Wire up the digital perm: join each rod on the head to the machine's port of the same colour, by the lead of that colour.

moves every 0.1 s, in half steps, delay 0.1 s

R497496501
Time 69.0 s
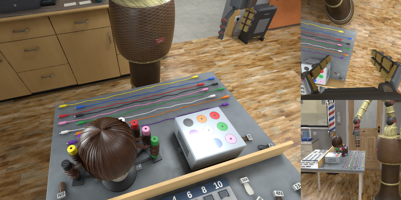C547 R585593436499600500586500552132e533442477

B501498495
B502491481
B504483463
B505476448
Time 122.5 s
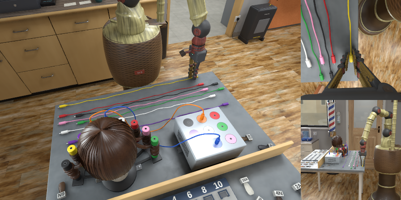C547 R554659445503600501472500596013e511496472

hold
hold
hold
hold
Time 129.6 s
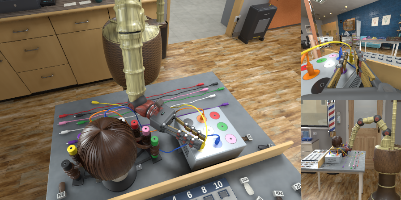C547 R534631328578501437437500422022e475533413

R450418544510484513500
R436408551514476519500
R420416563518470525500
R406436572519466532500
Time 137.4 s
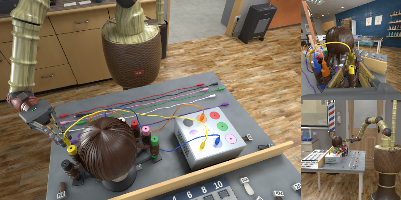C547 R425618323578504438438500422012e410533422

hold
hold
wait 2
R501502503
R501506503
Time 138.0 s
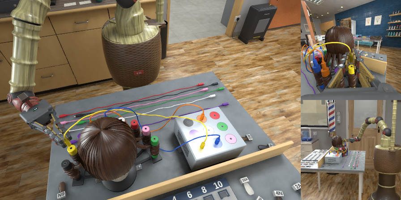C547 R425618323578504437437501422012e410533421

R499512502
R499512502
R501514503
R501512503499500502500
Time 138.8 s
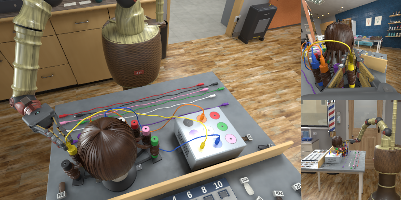C547 R425623323578503438438500422012e409538420

R504522502
hold
hold
R502506501
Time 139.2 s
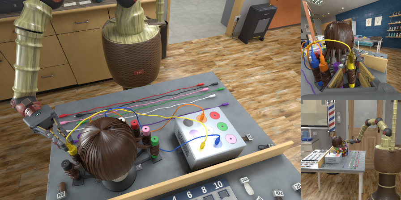C547 R425624323578502438438500422012e409540420

R502498501
R502496501
R501496503
hold
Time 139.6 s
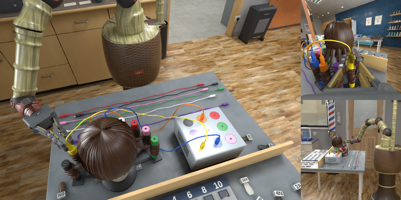C547 R425624322578504438438500422012e409539420

hold
R501496503500500500510
hold
hold
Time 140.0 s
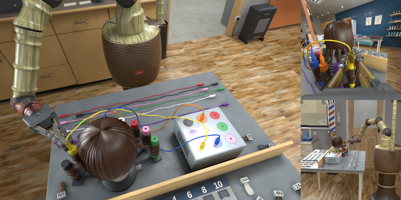C547 R425624322578504438438500422012e409539420

hold
hold
hold
R498494506
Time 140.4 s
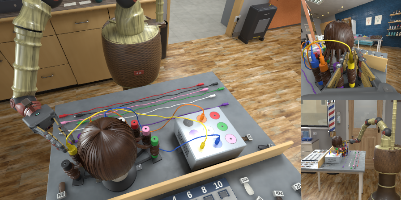C547 R425624322578504438438500422022e409538420

R491494511
R482482518501498503500
R472464525505494509500
R467438534513484521500
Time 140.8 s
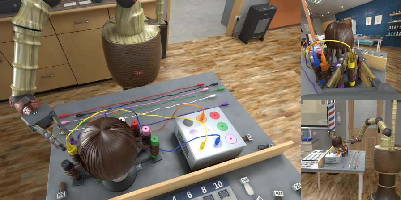C547 R423623324578505438438501422022e408537421

R465416544526472537500
R459416557534460555500
R452438569536452571500
R449476576536450582500
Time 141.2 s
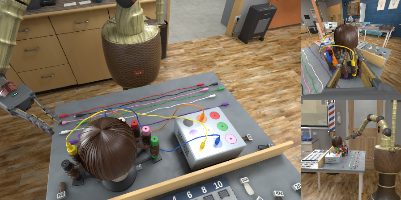C547 R415609333583532455453500412022e408519428

R448510574529450588500
R454542570519448592500
R463570563508446592500
R474588554499448586500
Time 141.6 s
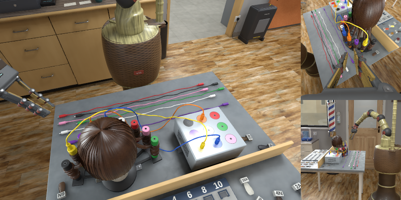C547 R404610348557582493486501401022e418503430

R481598542494452578500
R488594530491460559500
R495584517492470540500
R495566511495482524500
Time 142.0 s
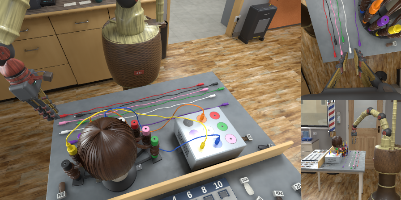C547 R400629356508600501519500402022e432497432

R500548506
R502528505498498504500
R503512503
hold
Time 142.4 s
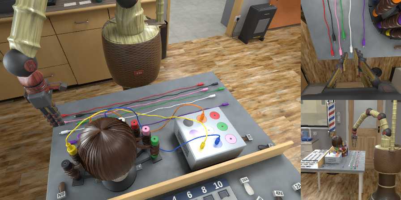C547 R399641358498600500527500404022e433501430

R503498503
hold
hold
hold
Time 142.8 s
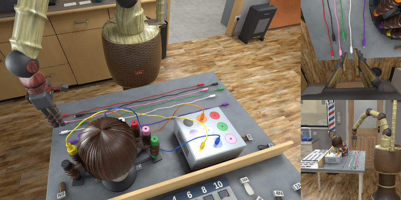C547 R399641358497600499527500404022e434501430

R504510502
R507528503
R511548505
R512558503500498500500
R509554504
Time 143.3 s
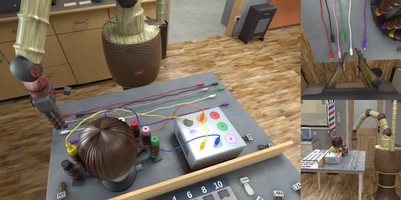C547 R400647358498600499527500404022e433504428

R506542502
R504526502
R501516503497500501478
R501506503
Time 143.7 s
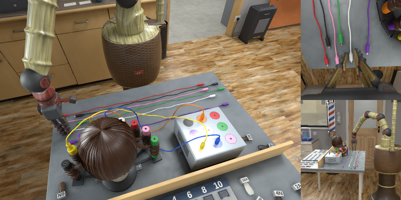C547 R402657358498600500528500404022e432510424

R501502503500500500500
hold
hold
hold
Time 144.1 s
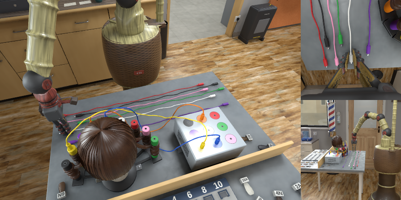C547 R402659358498600499528500404013e432511424

hold
hold
R501488503
R501472503500498500500
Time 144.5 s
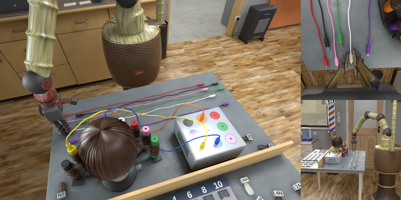C547 R401659358498600499528500404012e432511424

R501444503506488502500
R502416501512474503500
R505394498524452505500
R510384497533432509500
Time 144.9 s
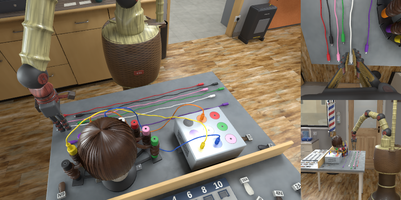C547 R402649358496600503537504407012e434506426

R515388495540418512500
R520396498544412514500
R528404496548410515500
R536412497549410518500
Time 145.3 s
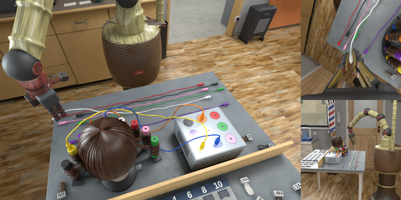C547 R404627357482596523578528444012e442500424

R546422497550412520500
R557432497549414522500
R567442495550414525500
R573452495551416528500
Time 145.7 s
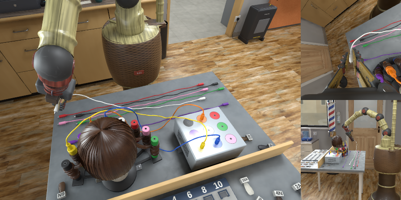C547 R413611355452581533588547512012e457497422

R581462497552416532500
R588470497550418536500
R594478497548420541500
R599484495548422546500
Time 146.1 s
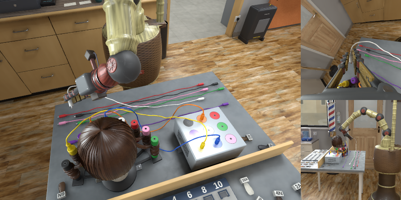C547 R429603354420557520550545574012e475497423

R606496496547424549500
R611506493542428552500
R611520493533434550500
R602534494527444546500
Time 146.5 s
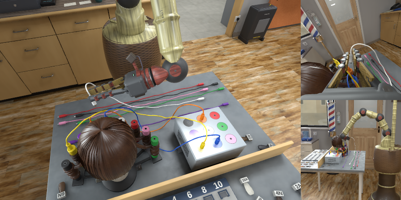C547 R451602352405525484490522597012e494501425

R580546494518460535500
R554554496511474522500
R527550498504488510500
R509540499
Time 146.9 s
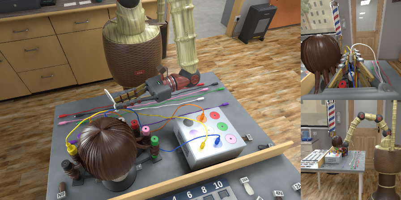C547 R469611350410505458458501591012e508514424

R500524500
R499510502
hold
Re498508506
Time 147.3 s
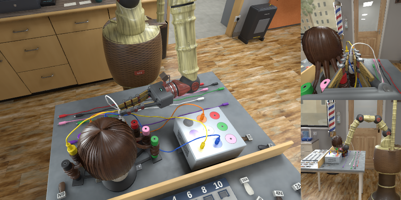C547 R471617350410504456456500590012e510519422

hold
hold
hold
hold
R497498503
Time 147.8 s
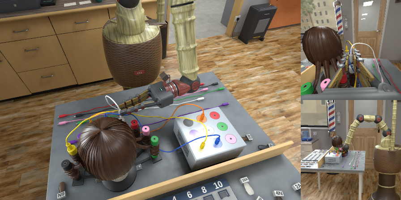C547 R471617350410504456456500590012e510519422

R493498501
hold
hold
hold
R495502502502498501500
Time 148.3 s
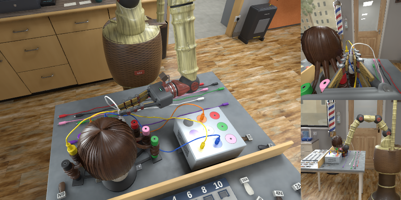C547 R470617350410504456456500590012e510519422

R493508501
R492514503
R493516501
R495516502502500501500
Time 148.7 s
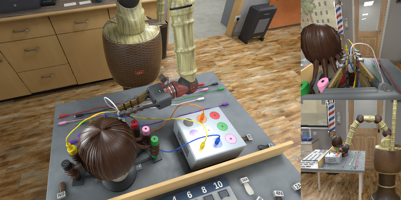C547 R469620350411504456455499590012e509521421

R497514501
R497516501
R497520501
R497520501
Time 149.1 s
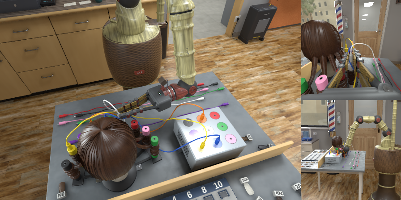C547 R469622350410503456456499590012e510524420

R497522501
R497518501
hold
hold
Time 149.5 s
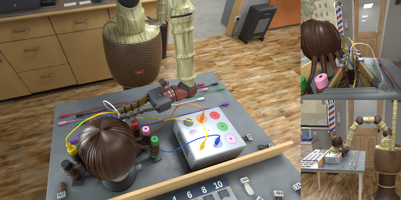C547 R469623350410501456456499590012e511526419

R497506503
R497498503
R497496503
hold
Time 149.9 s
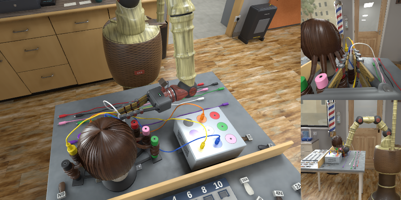C547 R469623350410503456456498590012e510525419

hold
R498496504499500497510
hold
hold
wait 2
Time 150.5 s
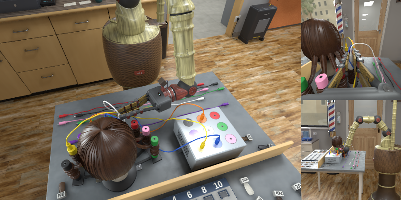C547 R469623350411504456455499590012e510524420

hold
hold
hold
hold
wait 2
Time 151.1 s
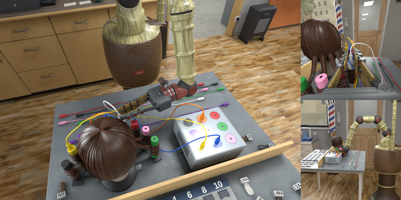C547 R469623351410504456456499590022e510524420

hold
R501496503
R508494506
R521486513
R533470520
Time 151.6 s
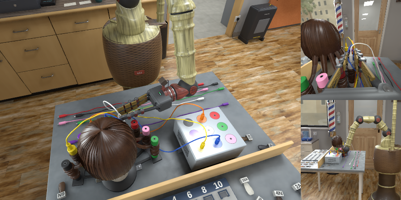C547 R470623351410504456456499590022e511524420

R546450530
R556432538503502499500
R572432547507506492500
R588444555514510486500
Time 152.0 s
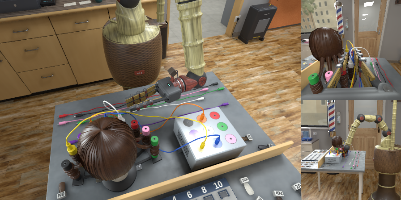C547 R480614356411505456455498590022e515516427

R602464561523516475500
R610482564533522462500
R613498568538526449500
R612510570543526438500
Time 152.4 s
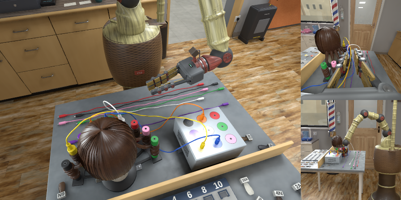C547 R501606368409526467464491593022e521504439

R612520570542522424500
R612528570537518416500
R611538571527514412500
R609548571519512412500
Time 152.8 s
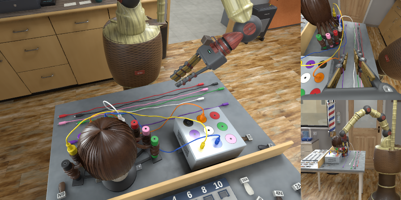C547 R525611382431572493471481594022e517491446

R604556568510512418500
R596562561504510428500
R582566553498508441500
R568568545496506457500
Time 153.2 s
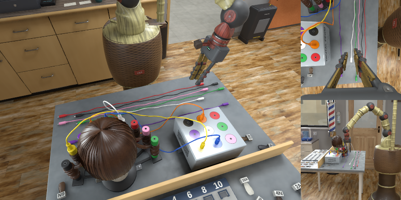C547 R547622396480598503470491595022e508484453

R549562533496504472500
R532554522500504485500
R518542514501502492500
R510532508
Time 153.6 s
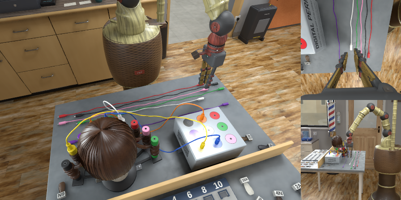C547 R558636403501600501472499596022e510487454

R502520505
R499508502
R499500502
hold
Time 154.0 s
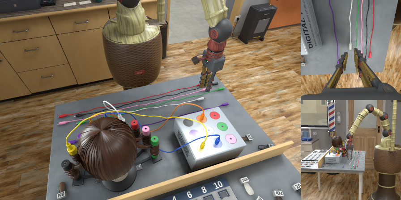C547 R560641404502600501472499596022e512489452

hold
hold
R490508498498502499500
R482522497498504499500
R474538496500506500500
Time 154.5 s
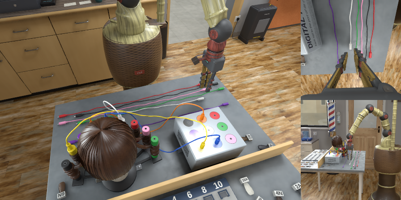C547 R560642404503600501473500596022e512490452

R470544494500506500500
R474544496500506500500
R484536498
R494528500
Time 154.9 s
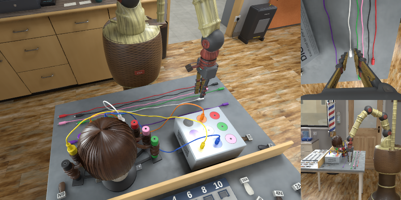C547 R554651403502600501477500597022e513494447

R497524503
R497518503
R497514501500500500478
R498506499
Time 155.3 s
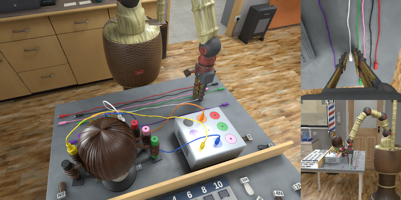C547 R554657403502600501477500597022e515498445

R499502502
hold
hold
hold
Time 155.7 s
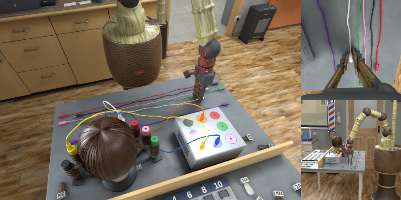C547 R554659403502600501477500597013e516499444

hold
hold
hold
R497486501
